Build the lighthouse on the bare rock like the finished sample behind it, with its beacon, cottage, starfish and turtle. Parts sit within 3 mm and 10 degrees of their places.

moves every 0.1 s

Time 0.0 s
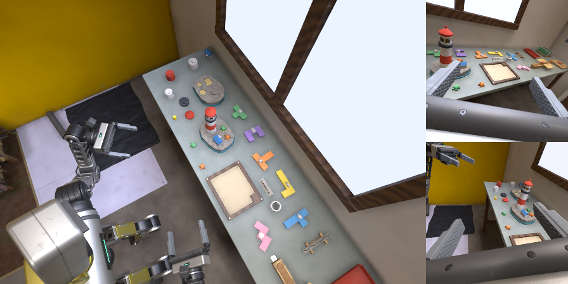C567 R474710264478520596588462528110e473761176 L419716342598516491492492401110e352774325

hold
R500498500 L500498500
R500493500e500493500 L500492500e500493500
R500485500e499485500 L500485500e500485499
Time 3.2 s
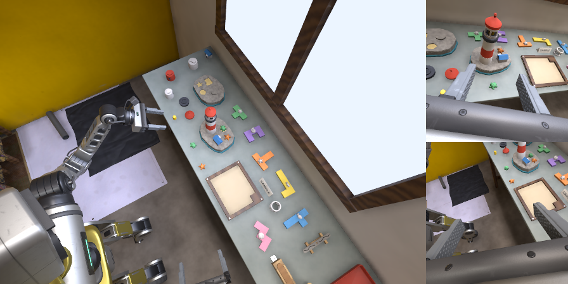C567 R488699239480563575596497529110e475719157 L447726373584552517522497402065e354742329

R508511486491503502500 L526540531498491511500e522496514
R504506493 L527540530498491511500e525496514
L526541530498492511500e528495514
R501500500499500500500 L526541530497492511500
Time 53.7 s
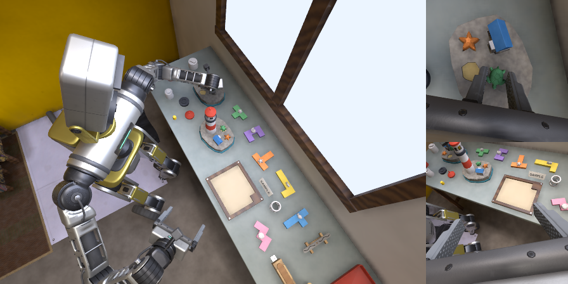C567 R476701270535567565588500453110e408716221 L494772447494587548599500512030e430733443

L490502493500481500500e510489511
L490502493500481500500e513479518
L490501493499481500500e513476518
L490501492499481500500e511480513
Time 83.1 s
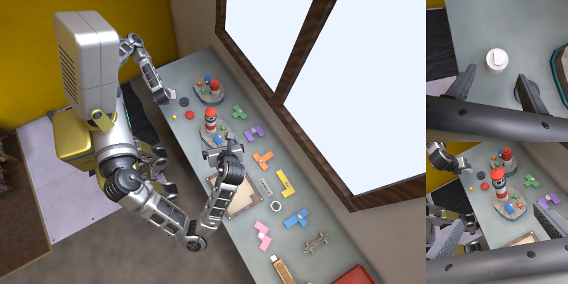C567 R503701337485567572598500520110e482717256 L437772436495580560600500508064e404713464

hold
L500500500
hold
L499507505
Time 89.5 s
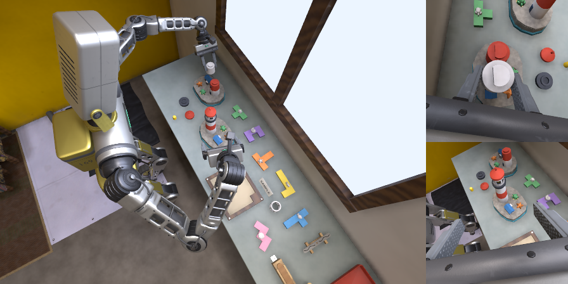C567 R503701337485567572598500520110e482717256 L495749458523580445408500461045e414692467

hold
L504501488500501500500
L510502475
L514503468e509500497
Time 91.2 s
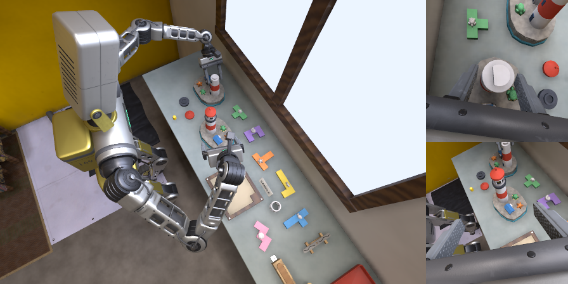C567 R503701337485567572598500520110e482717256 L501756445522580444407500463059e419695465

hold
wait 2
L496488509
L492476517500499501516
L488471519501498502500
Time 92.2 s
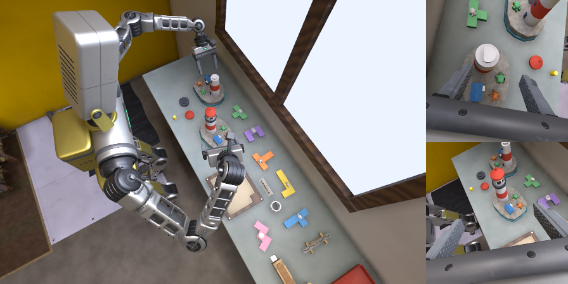C567 R503701337485567572598500520110e482717256 L491744450520584449413491451075e409688470

L475501487503485511500
L475501487503484511500
L475502486503484511500
L476501486503484511500
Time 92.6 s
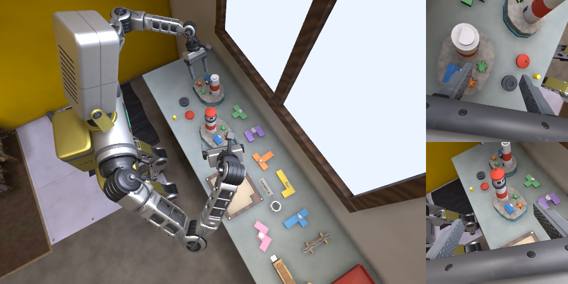C567 R503701337485567572598500520110e482717256 L480744444517589458429481432075e399685472

L476501486503484510500
L476502487504483510500
L477504488504483510500
L481510490504483509500
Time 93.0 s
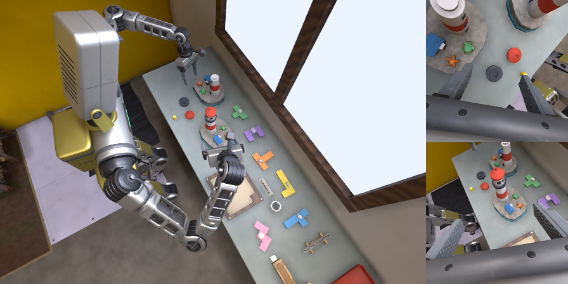C567 R503701337485567573598500520110e482717256 L470745439513593467451477416075e393684472

L485517492504483508500
L488523495504483508500e502501500
L489526496505482508500e504502500
L491526496505482507500e506502500
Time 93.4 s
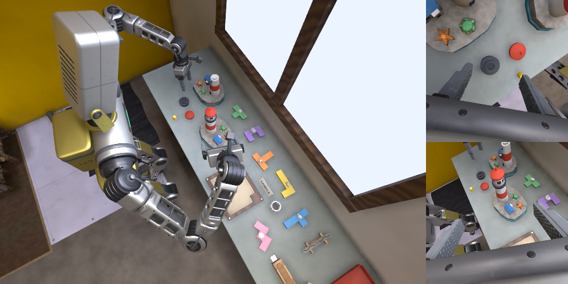C567 R503701337485567572598500520110e482717256 L464754436509597477477479405075e393685472

L491526495505482506500
L490526496505482506500
L490527496506482506500
L490527496506482505500
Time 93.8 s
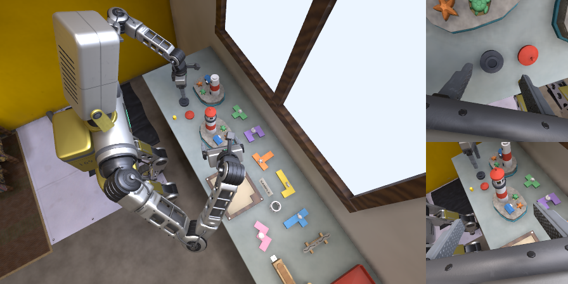C567 R503701337485567572598500520110e482717256 L460766434506599486505486401075e396687472

L490526496506482505500
L490526496506482504500
L491525497506483504500
L493521497505486503500
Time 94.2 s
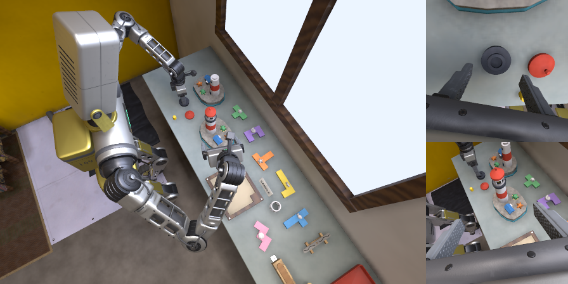C567 R503701337485567572598500520110e482717256 L456777433501600496530496405075e401691471

L495515498504489502500
L497508499
hold
hold
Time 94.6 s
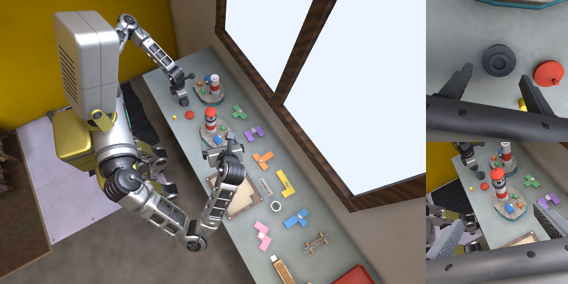C567 R503701337485567572598500520110e482717256 L455781432500600500540500408075e403693470

hold
L504509501
L507518503
L507520503
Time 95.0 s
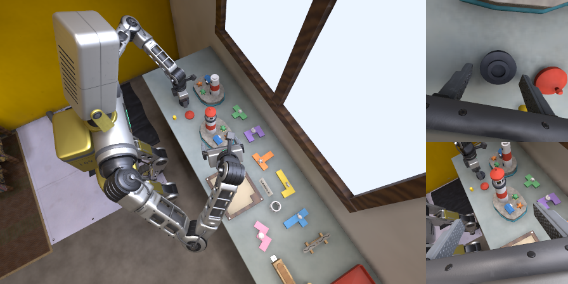C567 R503701337485567572598500520110e482717256 L457786433500600500539500408075e405695470

L505515502
L503508501
hold
hold
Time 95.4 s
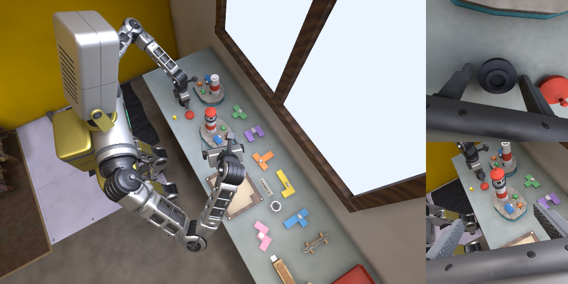C567 R503701337485567572598500520110e482717256 L458789433500600500539500408075e406697469

L500500499500500500477
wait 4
L500500500500500500495
hold
hold
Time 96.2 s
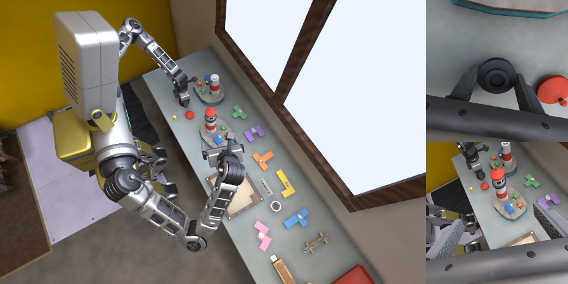C567 R503701337485567572598500520110e482717256 L458789433500600500539500408056e407697469

R500506506504503502500 L500484500e497489503
R500512513508506505500 L501469499499499500500
R499517519512508507500 L507460495494498499500
R499519522514509508500 L513460490489497499500
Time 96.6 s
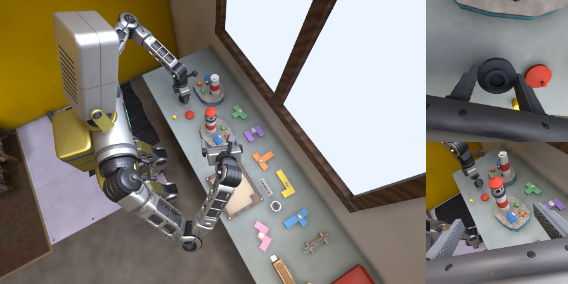C567 R503707343487556582599505512110e478723256 L459776432501600494541494409056e404692470

R500520523514509509500 L519463486484496499500
R500520523515509509500 L522467484482495499500
R500521523515509508500 L522468484481495498500
R500521523515508508500 L522468484482495498500
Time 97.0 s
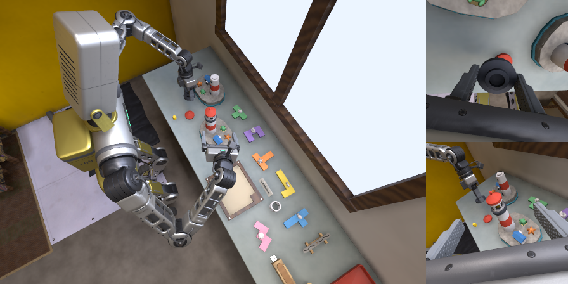C567 R503716353493535593599517501110e466736259 L468761425504595469547470417056e403689471

R499520523515508508500 L522468485482495499500
R500521522516508508500 L522468484481496500500
R500521522516507508500 L521468484481496500500
R500521522516507508500e465523527 L521467484481496500500
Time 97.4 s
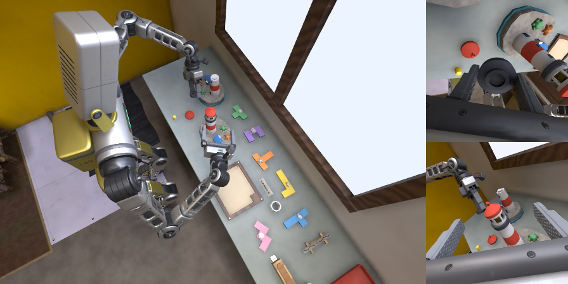C567 R503724362500512599596529496110e452747267 L478747418507583445552450431056e405689470

R500521522517506508500 L522467485481496501500
R500520521516505507500 L522467485481496501500
R500517518513504505500 L521467484481496501500
R500512513510503504500 L521466485481497501500e514501496
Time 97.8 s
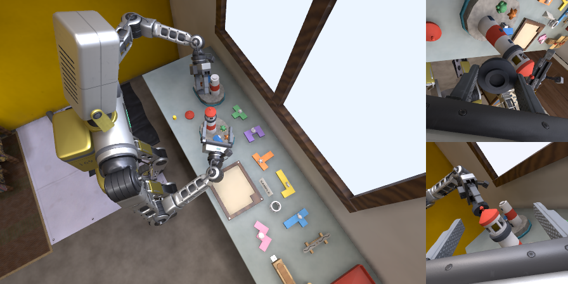C567 R503732371507491599592538497110e440754279 L487733412510564424556434451056e411690469

R500507507506502502500 L521466486481497501500
L521466486482497501500
L517472488485498501500
L513480492489499501500
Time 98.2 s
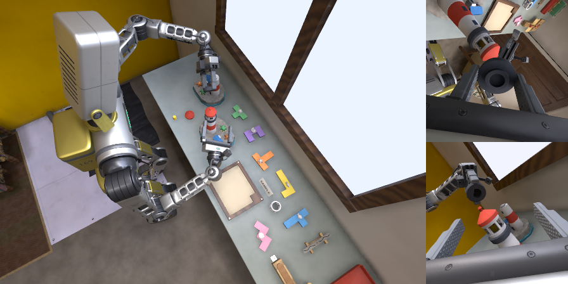C567 R503734372509487599592539497110e437755282 L495720406511545411559425470056e417691467

L507490496494499501500
L502496498
hold
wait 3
L500501500
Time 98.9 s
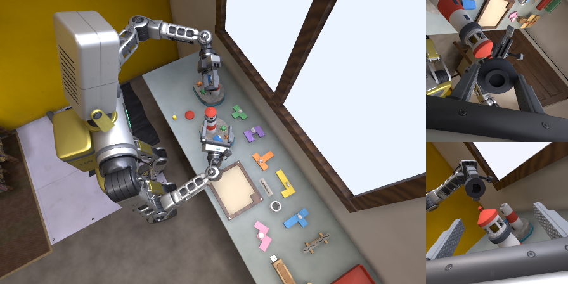C567 R503733372509487599592539497110e437755282 L496718406512542410560425472056e418692466

hold
L500501500
hold
hold
R500502495496501499500 L501503504503502497500
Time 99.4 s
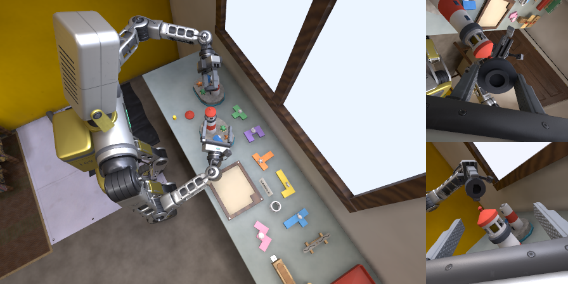C567 R503734372509488599592539497110e437755282 L496719406511542410559424472056e418692466

R501504489491503497500 L502505509507503495500
R502506483487504495500 L504507512511505493500
R503506480485504495500 L504509514513506491500
R503507478483504495500 L505510516514507490500
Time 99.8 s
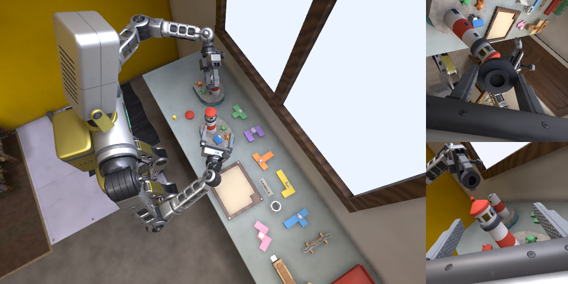C567 R504736364514507599594531484110e438753273 L497722411511555417547424456056e420690466

R502508478483504495500 L504511516514508490500
R502508477483503495500 L504510516514509491500
R503507477482502495500e507489479 L504510517514509492500
R503507477482502496500 L505510517514509492500
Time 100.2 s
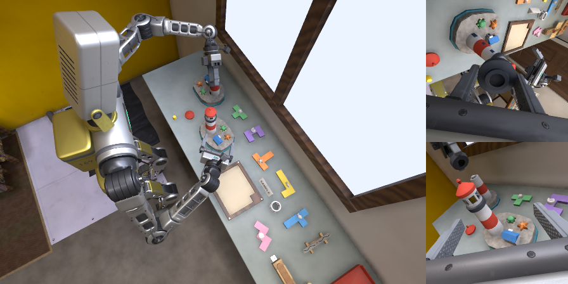C567 R505739354520531593595519474110e441748262 L499727418509570429530430435056e422688465

R503507477483502496500 L505510516514510492500
R502508476483501497500 L504510516514510493500
R502508475482501497500 L504509517514511493500
R502507476482500498500 L505509517514511494500
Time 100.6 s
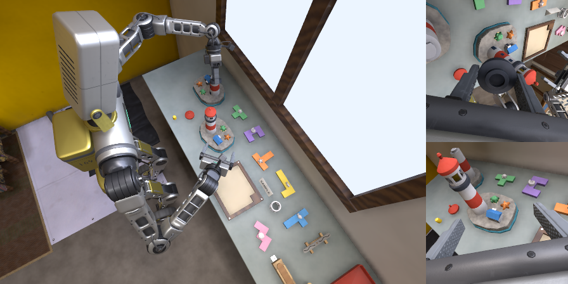C567 R506743344523553582595507468110e445743254 L501731425507582443511443419056e425686463

R502506477483500499500 L505509517514511494500
R501505481486500499500 L504509517514512495500
R500504486490500499500 L504509517514512496500
R500502493 L505509517513512496500
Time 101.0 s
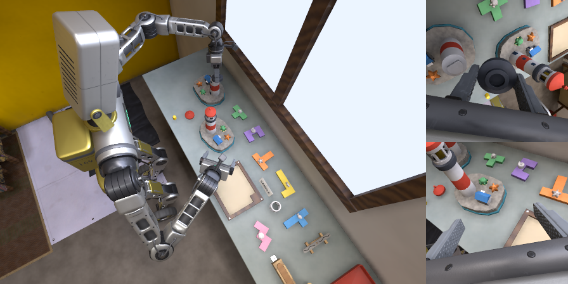C567 R506744337524567571595500468110e449737248 L503735433505592460493460408056e428684462

L504508517513513496500
L504508517513513497500
L505508518514513498500
L505509517513513499500
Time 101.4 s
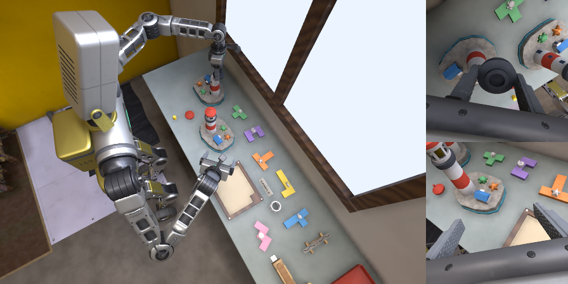C567 R506744337524567571595500468110e449737248 L505738440502598478473479406056e432682460

L504508517513513499500
L504507517513513500500
L504506516512513500500
L503506513509510500500
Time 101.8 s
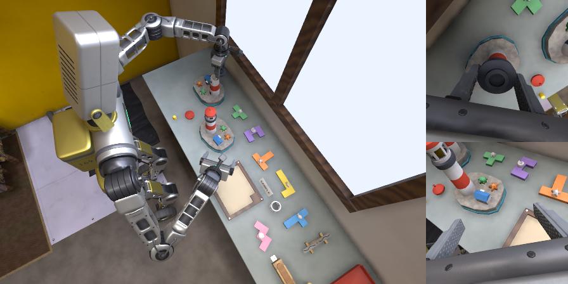C567 R506744337524567571595500468110e449737248 L507741447500600495455496411056e435681457

L502504509506509500500
L501502505503515500500
L500500501501524500500
L500500500500535500500
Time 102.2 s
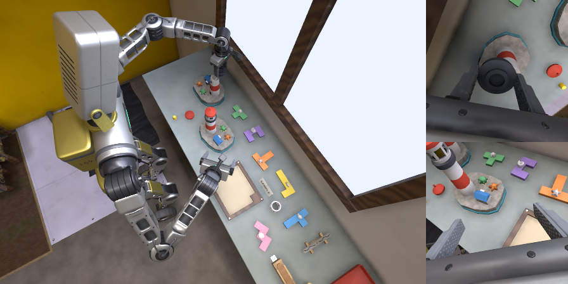C567 R506744337524567571595500468110e449737248 L507742449500600499432499426056e436681457

L500500500500544500500
L500500500500548500500e501498500
L500500499500548500500
R500501500 L500500499500548499500
